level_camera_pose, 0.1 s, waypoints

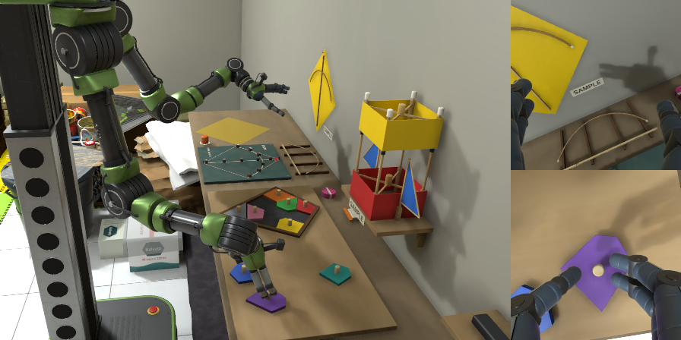R 59 801 939, 38 92 3, 9 0 -100, 30, tips 0 -24 145, 12 23 147, -12 23 147. L 131 583 1790, 94 35 0, -14 36 -92, 126, tips 0 75 145, 12 -74 147, -12 -74 147. Base. Camera 866, 1 45 89, 100 -3 0
R515700485538592503509500400030t500500500i500500500m500500500 L533646697594535500486536408126t500500500i500500500m500500500 B500500500

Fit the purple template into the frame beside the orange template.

R515704485538592504510500400021t500505500i500495500m500495500
